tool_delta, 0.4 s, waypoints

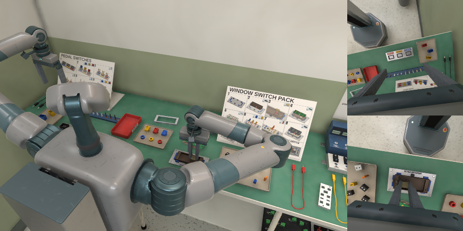R 73 946 816, 1 100 -1, -93 1 36, 21. L -626 692 1097, 0 100 0, -91 0 42, 128. Base. Camera 992, -2 64 77, 100 3 0

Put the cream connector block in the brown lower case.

R500502503500500500492 L500500500500500500500 B500500500
